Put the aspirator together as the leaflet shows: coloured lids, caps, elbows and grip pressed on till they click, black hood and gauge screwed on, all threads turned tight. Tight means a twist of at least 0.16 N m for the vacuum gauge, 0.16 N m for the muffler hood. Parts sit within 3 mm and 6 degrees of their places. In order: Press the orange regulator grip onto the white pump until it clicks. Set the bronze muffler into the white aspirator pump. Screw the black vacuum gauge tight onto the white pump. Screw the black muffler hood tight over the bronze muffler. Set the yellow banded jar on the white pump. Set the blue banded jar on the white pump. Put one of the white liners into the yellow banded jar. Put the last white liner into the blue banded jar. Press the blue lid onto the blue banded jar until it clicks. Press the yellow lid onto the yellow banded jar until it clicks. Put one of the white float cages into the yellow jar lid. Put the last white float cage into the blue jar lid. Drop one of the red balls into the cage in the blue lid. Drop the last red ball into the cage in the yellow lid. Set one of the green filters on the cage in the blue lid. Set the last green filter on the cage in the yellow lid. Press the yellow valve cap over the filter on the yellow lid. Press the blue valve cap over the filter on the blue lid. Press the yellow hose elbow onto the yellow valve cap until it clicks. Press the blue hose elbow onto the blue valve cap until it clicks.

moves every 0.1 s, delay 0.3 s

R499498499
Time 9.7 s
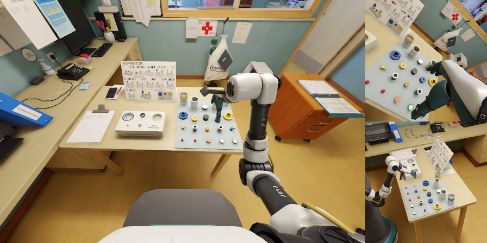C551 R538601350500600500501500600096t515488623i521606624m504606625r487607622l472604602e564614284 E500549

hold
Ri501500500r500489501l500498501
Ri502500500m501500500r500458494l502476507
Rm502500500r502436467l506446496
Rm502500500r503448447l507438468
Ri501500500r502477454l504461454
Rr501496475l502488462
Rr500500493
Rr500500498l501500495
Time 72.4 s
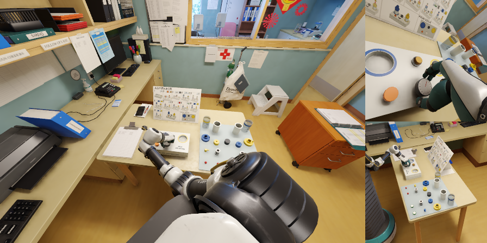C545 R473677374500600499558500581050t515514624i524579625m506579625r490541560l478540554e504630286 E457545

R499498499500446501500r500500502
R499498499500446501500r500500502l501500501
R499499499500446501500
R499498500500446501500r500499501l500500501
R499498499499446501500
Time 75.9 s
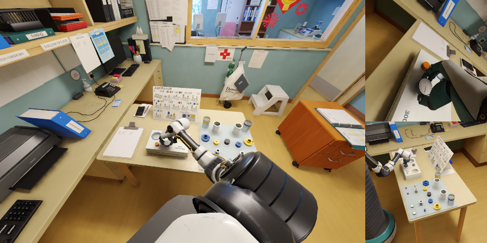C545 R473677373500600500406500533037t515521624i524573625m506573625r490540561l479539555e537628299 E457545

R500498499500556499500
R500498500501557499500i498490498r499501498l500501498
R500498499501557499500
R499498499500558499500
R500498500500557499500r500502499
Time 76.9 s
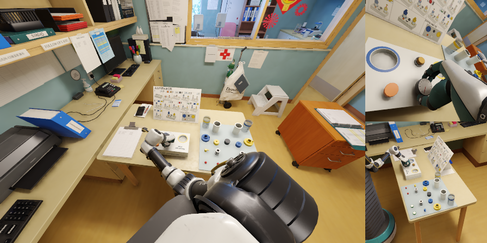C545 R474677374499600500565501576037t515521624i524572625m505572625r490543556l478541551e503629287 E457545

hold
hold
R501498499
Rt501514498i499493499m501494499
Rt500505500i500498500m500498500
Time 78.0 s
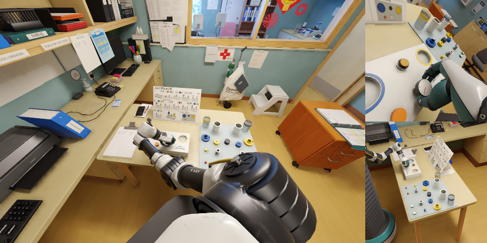C545 R474677374500600500596500528042t514517625i524574625m505574625r490543556l478541551e492619299 E457545

R500498498500446500500i500501500m501501500r500498506l501498505
R500498499500446500500r500499504l500499504
R500498499501446500500m501501500r500497504
R499498499501446501500r500498504l500500502
R499499499500446501500
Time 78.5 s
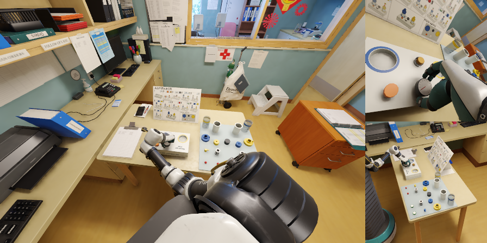C545 R474677374500600499558500581048t514515625i524578625m505577625r490542558l478540553e504630286 E457545

R499498499500446501500
R499498499500447501500r500500502l500500502
R499498499500446501500
R499498500500446501500
R499498500499446501500r500501501l501500501
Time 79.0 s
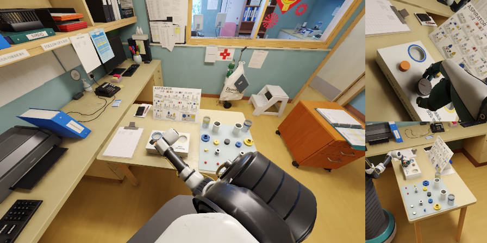C545 R473677374501600500460500592048t514515625i524578625m506578625r490539564l478540557e523634283 E457545

R499498499499446500500
R499498499499447501500
R499498499499447501500l500499501
R499497500499446501500
R499497499499447500500
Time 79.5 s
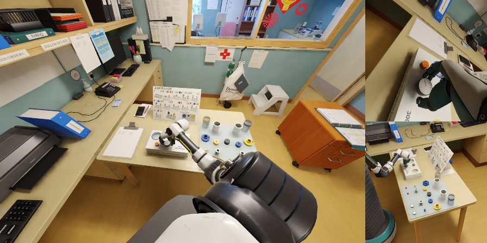C545 R473677373501600501403501523048t514515625i524578625m506578625r490540566l479540559e536628299 E457545

R499497499498451500500
R499497498498456500500
R499496498499465500500
R499496497499480499500
hold
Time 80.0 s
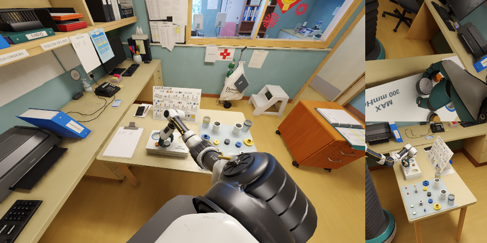C545 R473677374500600501421501438048t514515625i524578625m506578625r490540566l478539560e521617317 E457545

hold
hold
hold
hold
R500498498500502500500t501506500i500495500m500495500
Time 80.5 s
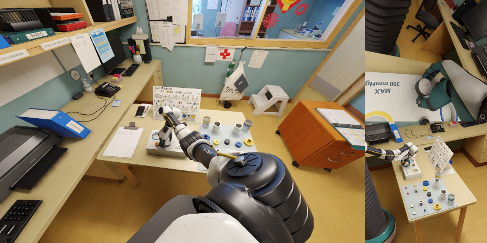C545 R473677373500600500439500421048t514515625i524578625m506578625r490540566l478539560e510609323 E457545

R500498498500504500500
R501498498500505500500i500495500m500495500
R500498499500506501500t500501500i500495500m500495500
R500498499501512500500t500503500i500499500m500499500
R500498499501520500500t501510498i499496499m500496498r500500498l501501498
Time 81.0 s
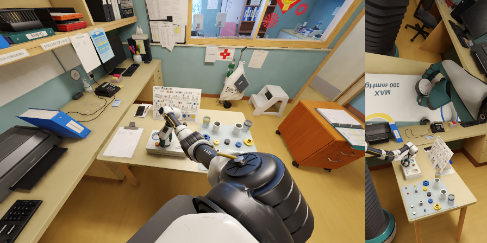C545 R473677373501600500436500423040t515519625i524574625m506574625r490540566l478539560e511609323 E457545

R501499499501534500500t502518496i499493498m499493497r500500497
R501499499500546501500t502519495i499491498m499491497l501500497
R500498498500552501500t501518496i499489498m500490498r500500497l501500497
R500498498500554501500i498489498r500500497
R499498498500555500500r500500497l500500498
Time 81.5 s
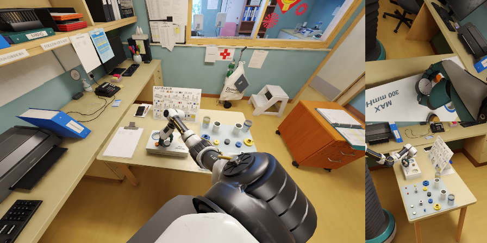C545 R474677374501600500412501452037t515521624i524574625m506574625r490540564l479539558e521616317 E457545

R499498498501555500500t502517496r500500497l500500498
R499498499501554500500
R499498499501554500500t503518496r500501497l500501498
R499498499501555500500
R500498499501555499500
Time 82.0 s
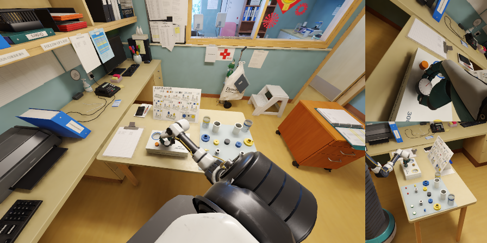C545 R473677373500600499406501533037t514521624i524573625m507573625r490540560l479539555e536628299 E457545

R500499499501555499500r499501499l500501498
R499499500500557499500
R499498499500557499500
R500499499500557499500r500501499l500501499
R500499500500558498500
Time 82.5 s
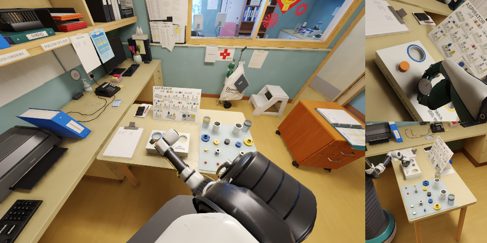C545 R473677374499600500481500598037t516521624i524573625m507573625r490541557l479541552e524634283 E457545

R499499500500558498500
R499499499500558499500
R500499499500558499500
R500498499499546499500
R501498499499524499500
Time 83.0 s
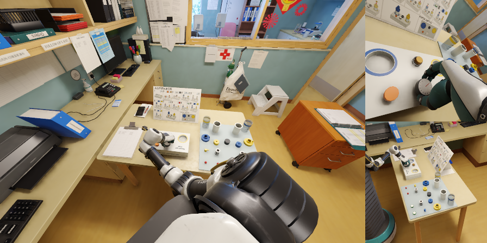C545 R473677374499600500572500570037t515520624i524572625m507572625r490542556l478542551e503629288 E457545

hold
hold
hold
Rt501510498i499496499m500496498
R500498499500498500500t499500500i500499500m500500501
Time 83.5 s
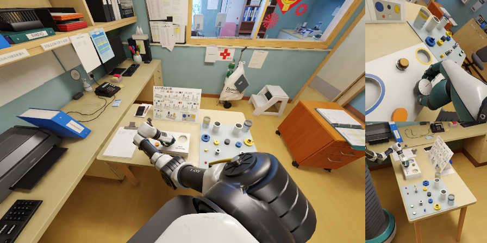C545 R474677374500600501597500525037t514520624i524572625m506572625r490542556l478542550e492619299 E457545

R500498499500496500500t500498500i500502500m500502500
R500498499500491500500t500496500i500504500m500504500
R500499499500475499500t500496500i500506500m500506500r500499502l500499501
R500499498500458499500t500496500m500505500r500497503l501498505
R500499497500449500500t500499500r500499506l500498504
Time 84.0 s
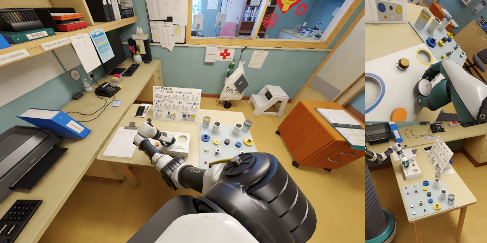C545 R474677374500600501596500527040t514518625i524573625m506573626r490542556l478542550e492619299 E457545

R500497498500446500500t501500500r500499504l501498504
R500498499500446500500r500500503l500499504
R500498499501446500500r500500502l501500504
R500499499501446501500r500500502
R500498499501446501500r500500502
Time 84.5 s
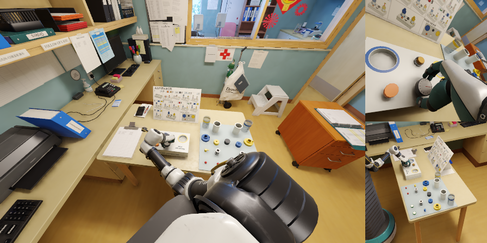C545 R474677374500600499551500586049t515514624i524578625m506579625r490540562l478539555e504630286 E457545

R499498499500445500500r500500502l500500501
R499498499500446500500r500500502
R499499499500446501500
R499499500499447501500
R499498500499446501500
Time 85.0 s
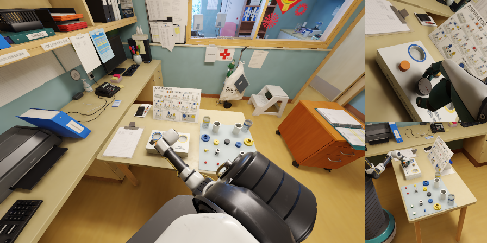C545 R473677374501600500460500592049t515515624i524578625m506579625r490540565l479539559e523634283 E457545

R499498500499446501500
R499498499499446501500
R499498499499446500500
R499497500499446500500
R499497499499447500500
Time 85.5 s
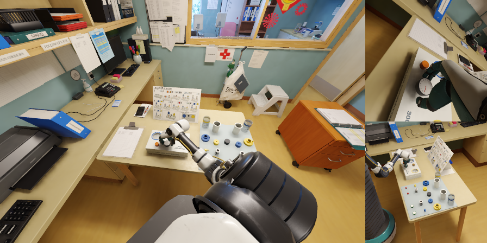C545 R473677373501600501403501523049t515515624i524578625m506579625r490540566l479539559e536628299 E457545

R499497499498451500500
R499497498498456500500
R499496498499465500500
R500496497499480500500
hold
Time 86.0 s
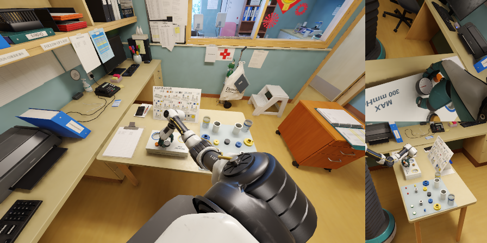C545 R473678374500600501421501439049t515515624i524578625m506579625r490540566l479539559e521616317 E457545

hold
hold
hold
hold
R499498498500502500500t500505500i500495500m500495500
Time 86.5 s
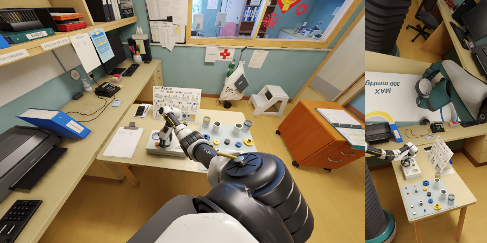C545 R473677373500600500439500421049t515515624i524578625m506579625r490540566l479539559e510609323 E457545

R500498498500503500500
R501498498500505500500t500505500i500495500m500495500
R501498498500507500500t500504500i500495500m500495500
R500498499501512500500t500499500i499500500m500495500
R500498499501519500500t500504499i500498500m500498499
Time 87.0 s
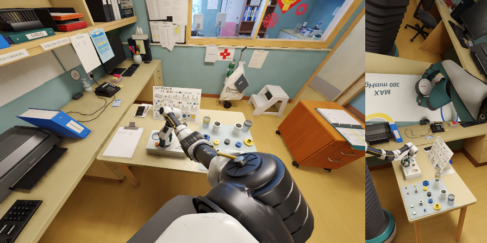C545 R473677373500600500436500423041t515518625i524574625m506575625r490540566l479539559e511609323 E457545

R501498499500533500500t501512498i499495499m500495498r500501498l500500498
R501499499500546500500t502519496i499491498m499492497r500500497l501500497
R501498498500553500500i499491498m499491497
R500498498500555501500t502518496i499489498m499489497r500500497l501501497
R499498498501555501500t502517496m500489497r500500497
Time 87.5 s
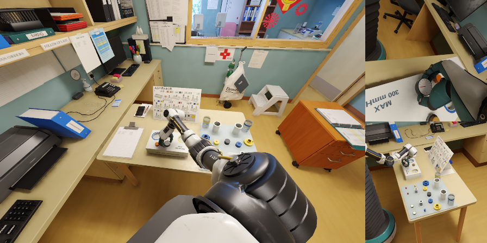C545 R473677374500600500417500444038t514520624i524573625m507573625r490540565l479539559e521616318 E457545

R499498498501555500500l500500498
R499498499501554500500r500500497l500500498
R500498499501554500500
R500498499501555500500r500501497l500501498
R500498499501556500500
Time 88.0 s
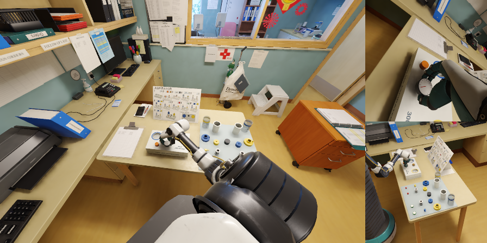C545 R473677373501600499409501541036t514521624i524573625m506573625r490540560l479540555e536628299 E457545

R500498499501557500500
R499498499500557499500t503518496r499501499l500501498
R499498499500558499500
R500499499500559499500
R501499499500560499500t508518496r500501499
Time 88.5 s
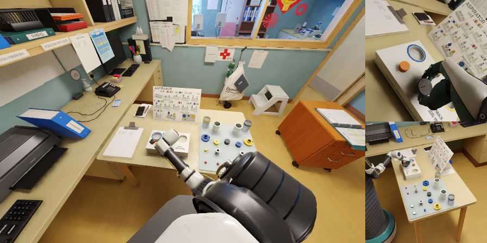C545 R473677374499600500482500598036t513521624i525572625m507573625r490541557l479541552e524634283 E457545

R499498499500561499500t512518496i497491498
R498498500500554499500t515518497i497490498m500493498r500502499
R496497501501533500500t518517497m500496499
hold
hold
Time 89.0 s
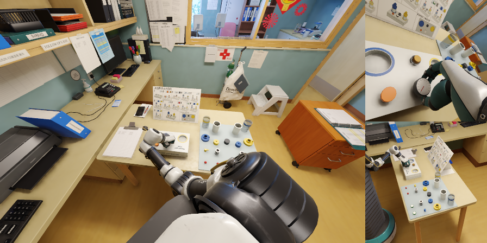C545 R474678373500600500574500567031t505524623i524571625m506567624r490542556l478542551e502629288 E457545

Rt519515497i498489497
Rt514514497i498490497m499498499
Rt508506500i499496499m500499500
R494496504t500499500i500501500m500501500
Rt501497500i500503500m501503500
Rt502495500i500504500m500504500
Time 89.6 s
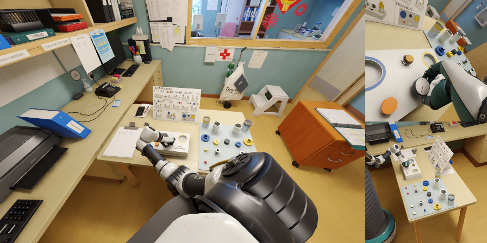C545 R474677373501600500585499553028t505526623i523571625m506566624r490543556l478542550e497625293 E457545

R497494502t506487501i500513500m500513500r500499502l500499501
R498488500t511484501m500516500r500498506l501498505
R504478500t510488501i500508500m500515500r500498504l500498504
R511468500t506496501i500501500m500505501r500498506l501499506
R526470502r500499505
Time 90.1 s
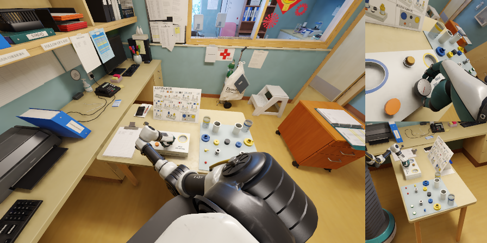C545 R474676374500600501585499552041t505519623i523577625m506573624r490543556l478542551e497625293 E457545

R541481504500499500500r500499505l501500504
R553493506t501501500r500500502l500500502
R556499507500498500500m500499500r500500501
R555503507l500500501
R554506506500498499500
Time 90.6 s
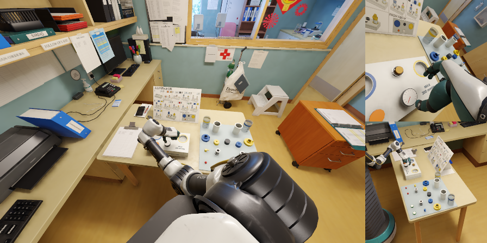C545 R483665375500600501585500553061t514509624i523584625m506585625r490540565l479539558e504627293 E457545

R553507506
R553507506500499500500
R553507507500499500500
R554508507500498500500
R554508507
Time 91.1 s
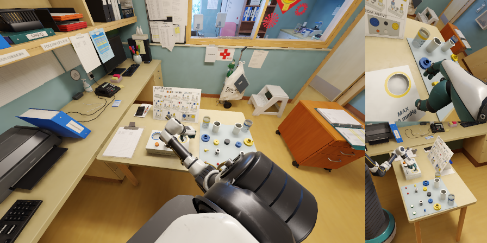C545 R511668378500600500583500555060t515509624i523584625m506584625r490540566l479539560e529631294 E457545

R554508507500499500500
R553508507500499500500
R553508506500498499500
R554508506
R553508507500499500500
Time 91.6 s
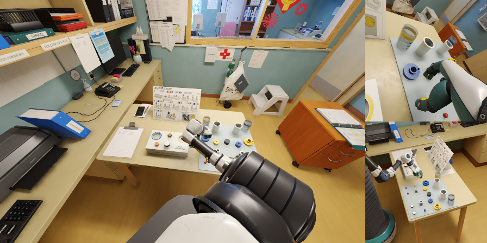C545 R538673382500600500582500557060t515509624i523584625m506584625r490540566l479539560e557624296 E457545

R553509507500499500500
R553510507
R550511507500499500500
R544511506
R533510504501499499500
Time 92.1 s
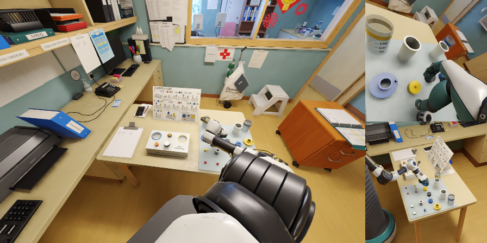C545 R565678385500600500581500559060t515509624i523584625m506584625r490540566l479539560e579609299 E457545

R521509502
R508506501
R502502500500500500500
hold
hold
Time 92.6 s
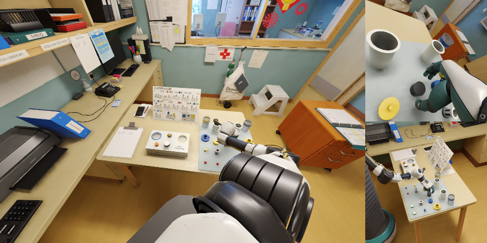C545 R585684388500600500580500560060t515509624i523584625m506584625r490540566l479539560e584603299 E457545

hold
R499502499t500505500i500495500m500495500
R499507500
R498511500t500505500i500495500m500495500
R498512500t500504500i500495500m500495500
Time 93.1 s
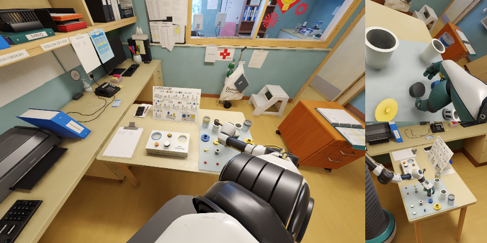C545 R586685388500600500580500560060t515509624i523584625m506584625r490540566l479539560e583604299 E457545

R499512500t500504500i500495500m500495500
R499510499t500504500i500495500m500495500
R499505499t500504500i500495500m500495500
Rt500504500i500495500m500495500
Rt500504500i500495500m500495500
